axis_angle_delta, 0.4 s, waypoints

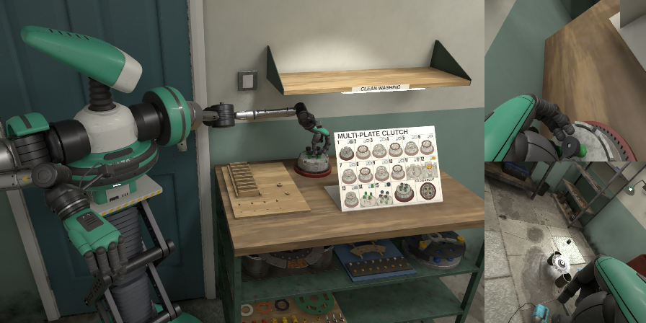R 485 -202 278, 13 2 -99, 97 21 13, 5, tips 15 32 125, 16 61 126, 7 43 74, -10 40 66, -21 39 59. L 168 874 103, -1 0 -100, -27 -96 0, 27, tips 15 -25 125, 24 -68 126, 6 -68 125, -10 -40 66, -21 -39 59. Base. Camera 1076 -389 801, -67 59 -44, 66 75 0

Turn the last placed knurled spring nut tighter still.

right position: 0.0 0.0 0.0; gripper: 0.5; thumb: 0.0 0.0 0.0; index: 0.1 0.0 0.0; middle: 0.0 0.0 0.0; ring: 0.0 0.0 0.0; little: 0.0 0.0 0.0
left position: 0.0 0.0 0.0; rotation: 0.00 0.00 1.00 17.1; thumb: 0.0 0.0 0.0; index: 0.0 0.0 0.0; middle: 0.0 0.0 0.0; ring: 0.0 0.0 0.0; little: 0.1 0.0 0.0
base: 0.0 0.0 0.0
